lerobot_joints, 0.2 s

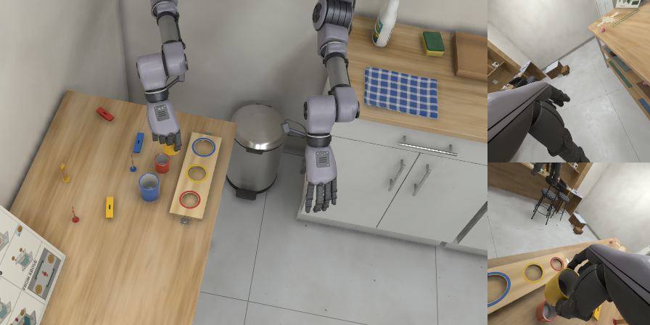R joints -15 13 104 21 -52 -15, 392 -312 143, 0 0 -100, 97 25 0, 31, tips 14 14 124, 23 74 125, 5 45 63, -12 43 56, -28 40 51. L joints 27 -13 63 164 54 -172, 621 29 202, 0 0 -100, -100 0 0, 96, tips 15 12 123, 26 -105 124, 5 -106 125, -16 -106 122, -40 -102 103. Torso joints 714. Base. Camera 1383 -379 1452, -56 16 -81, 15 98 10
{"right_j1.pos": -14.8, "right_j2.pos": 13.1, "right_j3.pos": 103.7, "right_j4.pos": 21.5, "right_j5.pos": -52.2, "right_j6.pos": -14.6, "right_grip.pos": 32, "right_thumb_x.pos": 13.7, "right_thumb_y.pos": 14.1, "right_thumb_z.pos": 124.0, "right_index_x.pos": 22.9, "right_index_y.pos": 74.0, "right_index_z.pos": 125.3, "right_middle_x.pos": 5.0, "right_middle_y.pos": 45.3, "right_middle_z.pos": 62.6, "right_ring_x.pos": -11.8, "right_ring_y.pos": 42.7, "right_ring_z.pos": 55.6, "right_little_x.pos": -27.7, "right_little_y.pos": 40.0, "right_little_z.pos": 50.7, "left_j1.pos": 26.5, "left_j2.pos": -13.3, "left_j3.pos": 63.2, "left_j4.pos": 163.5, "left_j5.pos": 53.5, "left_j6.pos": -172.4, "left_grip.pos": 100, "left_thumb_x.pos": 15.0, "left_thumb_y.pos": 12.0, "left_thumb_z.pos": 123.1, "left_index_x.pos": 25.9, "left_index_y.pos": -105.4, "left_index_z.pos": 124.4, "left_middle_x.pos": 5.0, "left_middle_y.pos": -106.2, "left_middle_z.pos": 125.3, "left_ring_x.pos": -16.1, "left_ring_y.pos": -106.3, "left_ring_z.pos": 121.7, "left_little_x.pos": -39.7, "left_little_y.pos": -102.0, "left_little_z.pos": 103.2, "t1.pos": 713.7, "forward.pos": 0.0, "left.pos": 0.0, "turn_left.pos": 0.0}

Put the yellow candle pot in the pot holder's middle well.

{"right_j1.pos": -9.9, "right_j2.pos": 4.6, "right_j3.pos": 97.9, "right_j4.pos": 16.7, "right_j5.pos": -53.0, "right_j6.pos": -20.1, "right_grip.pos": 16, "right_thumb_x.pos": 16.7, "right_thumb_y.pos": 33.3, "right_thumb_z.pos": 121.2, "right_index_x.pos": 21.9, "right_index_y.pos": 57.2, "right_index_z.pos": 121.4, "right_middle_x.pos": 5.0, "right_middle_y.pos": 45.4, "right_middle_z.pos": 62.4, "right_ring_x.pos": -11.7, "right_ring_y.pos": 42.7, "right_ring_z.pos": 55.5, "right_little_x.pos": -27.3, "right_little_y.pos": 39.3, "right_little_z.pos": 51.3, "left_j1.pos": 26.5, "left_j2.pos": -13.3, "left_j3.pos": 63.1, "left_j4.pos": 163.6, "left_j5.pos": 53.5, "left_j6.pos": -172.4, "left_grip.pos": 100, "left_thumb_x.pos": 15.0, "left_thumb_y.pos": 12.0, "left_thumb_z.pos": 123.1, "left_index_x.pos": 25.9, "left_index_y.pos": -105.4, "left_index_z.pos": 124.4, "left_middle_x.pos": 5.0, "left_middle_y.pos": -106.2, "left_middle_z.pos": 125.3, "left_ring_x.pos": -16.1, "left_ring_y.pos": -106.3, "left_ring_z.pos": 121.7, "left_little_x.pos": -39.7, "left_little_y.pos": -102.0, "left_little_z.pos": 103.2, "t1.pos": 713.8, "forward.pos": -0.2, "left.pos": -0.1, "turn_left.pos": 0.0}
